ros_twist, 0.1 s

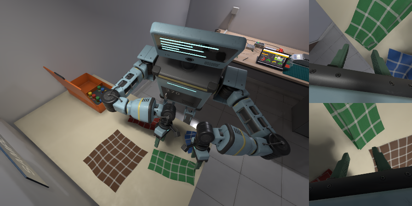R 421 -11 95, 32 -2 -95, 92 -24 31, 54. L 448 197 108, 22 11 -97, -86 -44 -24, 54. Base. Camera 786 70 831, -63 -23 -74, -39 92 6

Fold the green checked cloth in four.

right_twist: {linear: {x: -0.004, y: 0.032, z: 0.018}, angular: {x: 0.19, y: 0.16, z: -0.55}}
right_gripper: {position: 0.054}
left_twist: {linear: {x: 0.073, y: -0.019, z: 0.019}, angular: {x: -0.12, y: 0.21, z: 0.53}}
left_gripper: {position: 0.054}
cmd_vel: {linear: {x: 0.000, y: 0.000}, angular: {z: 0.00}}
